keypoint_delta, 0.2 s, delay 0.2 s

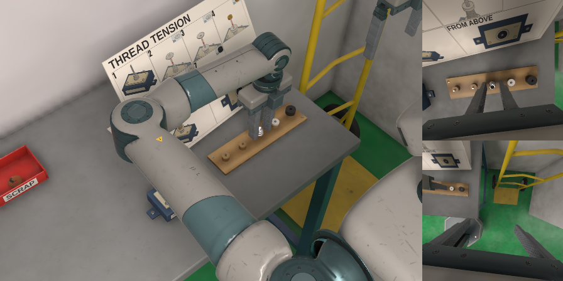R 422 857 963, 0 100 0, 81 0 59, 128. L 131 1064 866, 0 100 0, 77 0 64, 34. Base. Camera 1097, 1 79 62, 100 -1 0

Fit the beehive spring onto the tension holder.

R500500500499500500499500500 L500500499474500479526500522 B500500500
